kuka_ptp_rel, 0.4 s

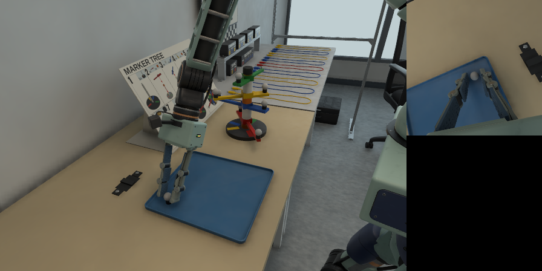R joints -2 50 5 107 51 32 -132, 487 185 38, -2 47 -88, 100 4 0, 29. Torso joints 416. Base. Camera 97 516 491, 54 -66 -51, -79 -61 -5

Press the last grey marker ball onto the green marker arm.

PTP_REL {A1 -0.04, A2 0.12, A3 0.04, A4 -0.08, A5 0.02, A6 -0.07, A7 0.01}
GRIP(11.2)
